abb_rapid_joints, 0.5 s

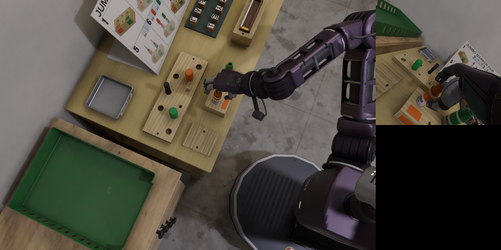R joints 145 54 -121 125 78 -62 70, 475 -156 116, 23 3 -97, 97 8 23, 46, tips 12 10 105, 20 68 105, 5 69 105, -9 33 55, -18 33 50. Torso joints 397. Base. Camera 412 137 920, 13 -21 -97, -91 -41 -3
MoveAbsJ [145.5,54.2,-121.2,125.2,77.6,-62.4,69.8], vmax, fine, tool0;
g_MoveTo 46.3;
Set_thumb [12.3,9.8,104.7];
Set_index [20.2,68.5,105.3];
Set_middle [4.9,68.9,105.1];
Set_ring [-8.6,33.4,55.1];
Set_little [-18.1,32.5,50.0];
Set_torso [397.3];
Set_base [0.0,0.0,0.0];

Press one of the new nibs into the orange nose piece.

MoveAbsJ [138.9,57.1,-122.1,133.6,60.3,-62.5,80.8], vmax, fine, tool0;
Set_thumb [12.5,9.8,104.0];
Set_ring [-8.7,33.6,54.8];
Set_little [-17.9,32.5,50.0];
Set_base [0.0,-0.1,0.0];
